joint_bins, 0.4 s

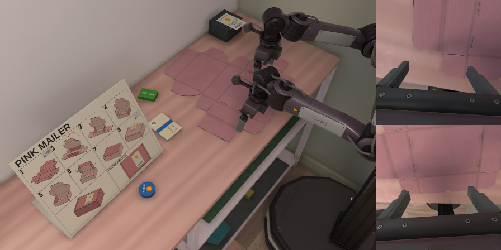R joints 13 -8 -35 91 3 -107 33, 443 32 173, 0 0 -100, 0 -100 0, 110. L joints -14 3 -2 109 -24 -85 26, 408 195 89, 17 0 -99, 0 -100 0, 110. Torso joints 931. Base. Camera 108 1020 1076, 36 -53 -77, -83 -56 0

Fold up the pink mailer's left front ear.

125 132 141 114 125 146 117 255 130 132 124 120 130 131 130 162 128 128 128 128
